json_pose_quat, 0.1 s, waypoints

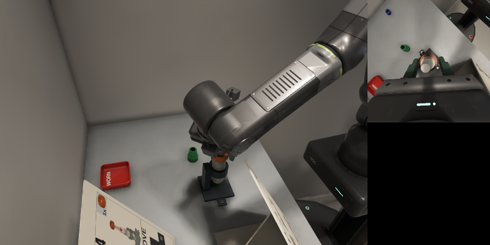R 539 -25 149, -29 -31 -91, -72 69 0, 54. Camera 752 417 652, -20 -74 -65, -97 26 0
{"arm": {"position": [0.539, -0.025, 0.149], "rotation": [0.200, 0.383, -0.898, 0.085], "gripper": 0.054}}

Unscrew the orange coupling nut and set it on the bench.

{"arm": {"position": [0.537, -0.026, 0.148], "rotation": [0.215, 0.159, -0.963, 0.035]}}
